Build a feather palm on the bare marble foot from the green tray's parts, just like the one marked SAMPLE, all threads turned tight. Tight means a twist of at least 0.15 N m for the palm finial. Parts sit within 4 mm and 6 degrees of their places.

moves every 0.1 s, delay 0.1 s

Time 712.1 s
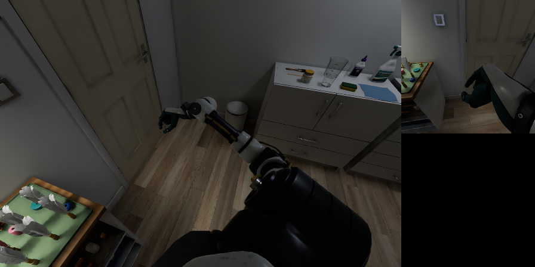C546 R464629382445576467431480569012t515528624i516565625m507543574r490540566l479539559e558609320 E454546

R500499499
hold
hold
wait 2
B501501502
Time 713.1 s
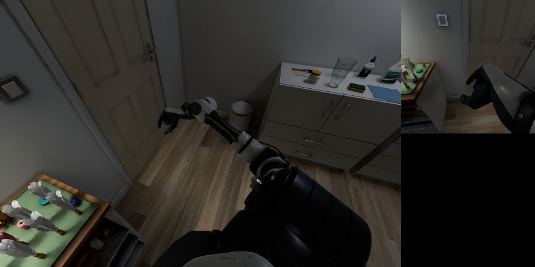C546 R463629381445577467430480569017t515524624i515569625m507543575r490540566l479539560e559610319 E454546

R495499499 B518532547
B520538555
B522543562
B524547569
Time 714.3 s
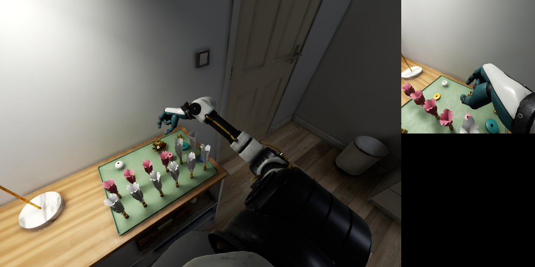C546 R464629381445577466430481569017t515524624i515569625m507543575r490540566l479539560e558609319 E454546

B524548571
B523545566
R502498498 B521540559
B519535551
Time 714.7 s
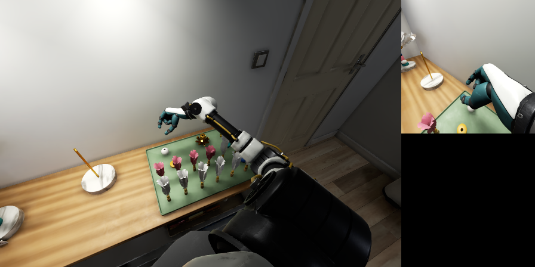C546 R465629382445577467430481569017t515524624i515569625m507543575r490540566l479539560e563609319 E454546

B516529543
B512523534
B509516524
B505509513
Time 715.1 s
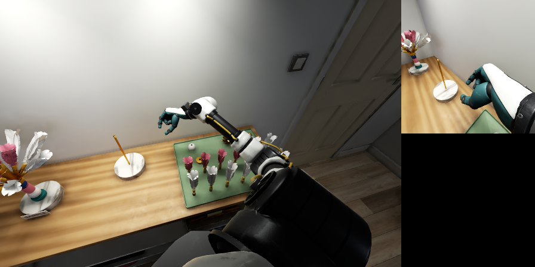C546 R465629382445577467430481569017t515524624i515569625m507543575r490540566l479539560e560609320 E454546

hold
hold
hold
hold
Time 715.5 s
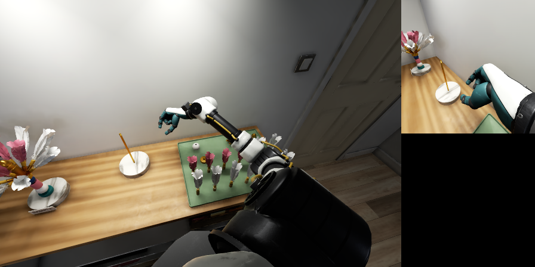C546 R464629382445577467430480569017t515524624i515569625m507543575r490540566l479539560e558609320 E454546

hold
hold
hold
hold
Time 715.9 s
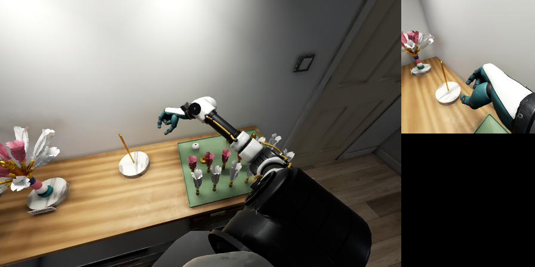C546 R464629382445577467430480569017t515524624i515569625m507543575r490540566l479539560e558610320 E454546

hold
R494503498
R487508498499499499500
R476517498497499498500
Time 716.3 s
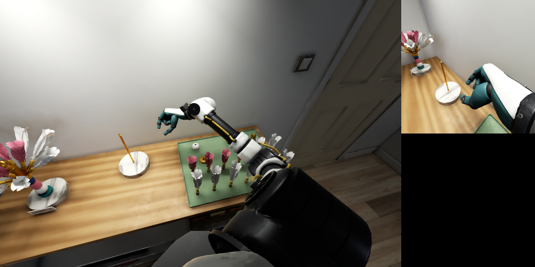C546 R461631381446577466430481569017t515524624i515569625m507543575r490540566l479539560e554612319 E454546

R467523498496499497500
R459530496496498497500
R456532496496498496500
R455533496495498496500
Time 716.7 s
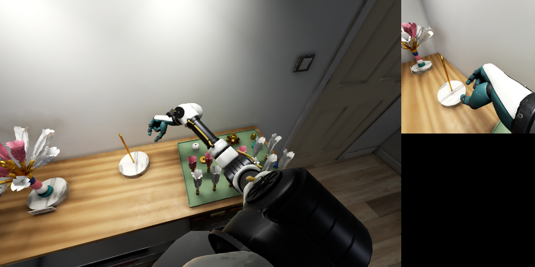C546 R446643380450577459428489568017t515524624i515569625m507543575r490540566l479539560e532617317 E454546

R455532495495498495500
R458530494496498495500
R463526494497499496500
R474518495498500497500
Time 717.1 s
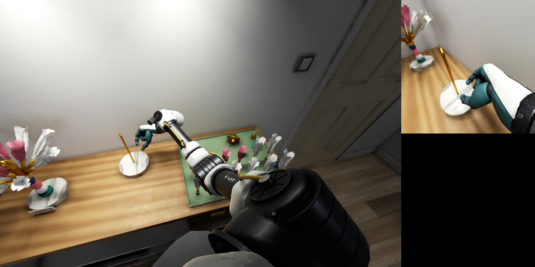C546 R429656378456576453425498566017t515524624i515569625m507543575r490540566l479539560e510613317 E454546

R483511495499500498500
R492504497
hold
hold
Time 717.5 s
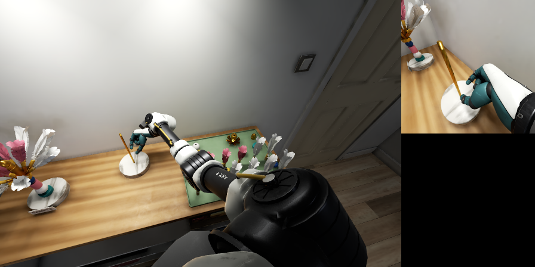C546 R425659378457576452425500566017t515524624i515569625m507543575r490540566l479539560e505610317 E454546

hold
hold
R498502496
R495506494
R492512490500499500500
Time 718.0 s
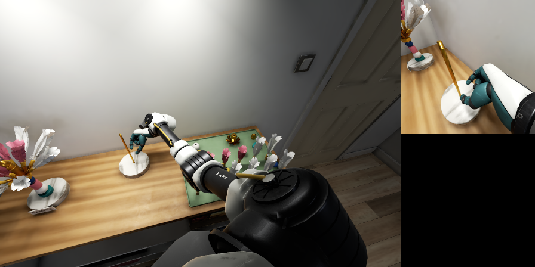C546 R424661377457576452425500566017t515524624i515569625m507543575r490540566l479539560e504610317 E454546

R490515488
R489518486500499499500
R490517485
R495513486
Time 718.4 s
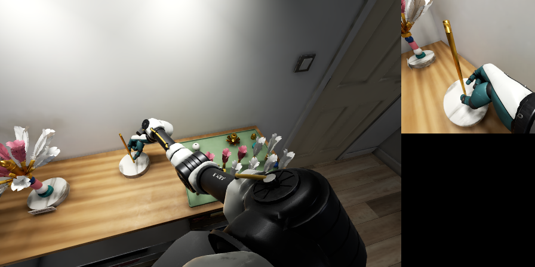C546 R419669372458577451424500565017t515524624i515569625m507543575r490540566l479539560e499609315 E454546

R500509487
R505503488
R510500487
R514499485
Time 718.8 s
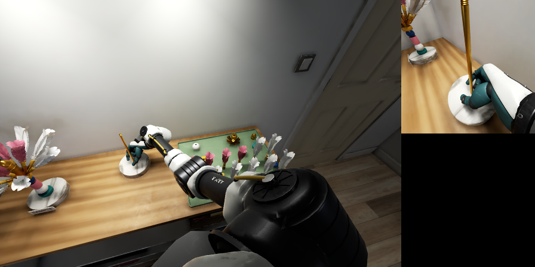C546 R420672368459577451424501565017t515524624i515569625m507543575r490540566l479539560e503615311 E454546

R517498482
R519498478
R522499474i500492499
R525502472i500486499
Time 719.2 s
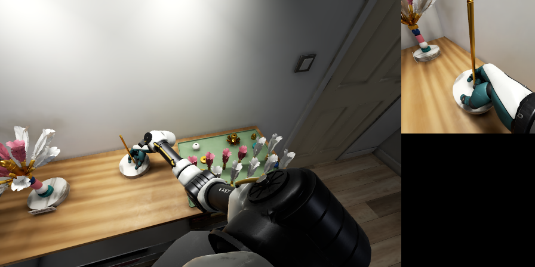C546 R427670361458577452424500565023t515524624i515581626m507543575r490540566l479539560e513623302 E454546

R526504472i500483499
R524501473i501482498
R523501473i501483498
R523502473i501483498
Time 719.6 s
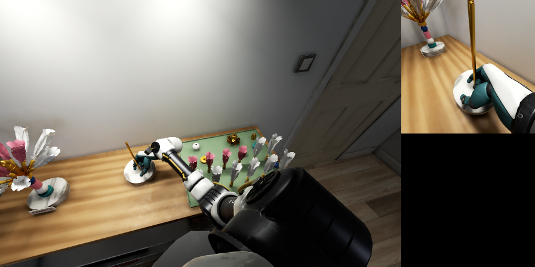C546 R435671351459577452424500565019t515524624i515574625m507543575r490540566l479539560e523630294 E454546

R522501474
R522503474i501485498m499501500
R522506476
R517506482i501483497
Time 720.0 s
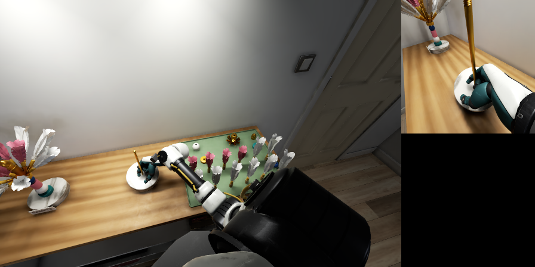C546 R444671341459577451424500565017t515524624i515570626m506544574r490540566l479539560e533633286 E454546

hold
R501500503
R495497510i500494498
R495492514i500497499
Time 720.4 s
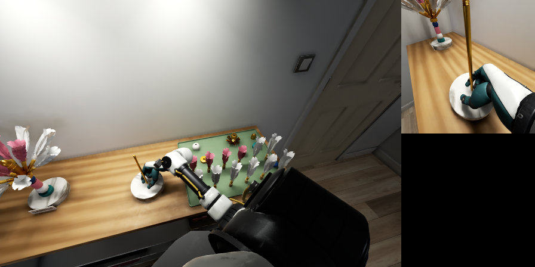C546 R444671341459577451424501565012t515524624i516560624m506544574r490540566l479539560e532633287 E454546

R498488515i499501500
R503483515i499504501
R506482512i499507501
R506484509i499509501
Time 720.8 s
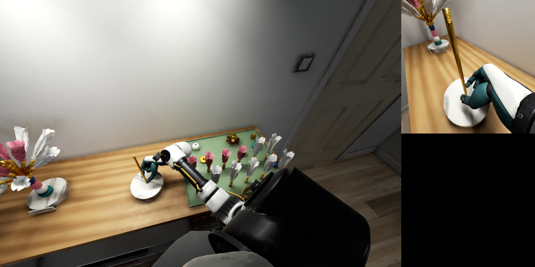C546 R444665347459577451424501565013t515524624i516562624m506544575r490540566l479539560e533631292 E454546

R504489505i499507501
R501493502i500505501
R500497500
hold
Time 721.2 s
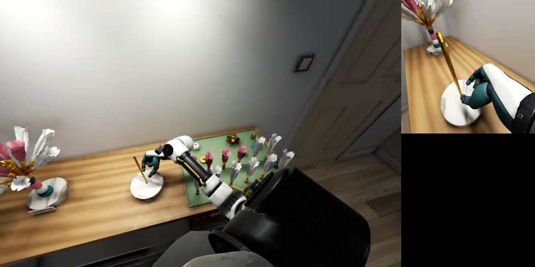C546 R445663349459577451424500565017t515524624i515568625m506544575r490540566l479539560e534630294 E454546

hold
hold
R503494499t500494500i499506500
R508489500t500482500i499518500
R515481501499499500500
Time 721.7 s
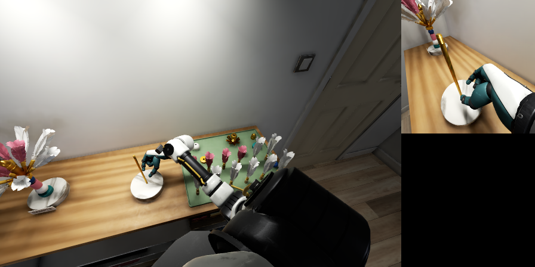C546 R448660349459577451424501565032t515515624i515580626m506544575r490540566l479539560e536630294 E454546

R520475502498499500500i500512500
R526468503497499500500
R529462503497499499500
R531460502497498499500
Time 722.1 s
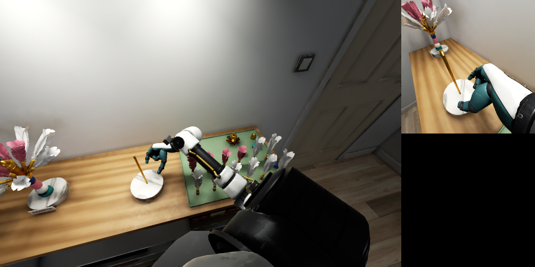C546 R457649350460575448423503564044t515507624i515587626m506544575r490540566l479539560e550625302 E454546

R530460502496498499500
R526464502
R521469501497499499500
R515477500
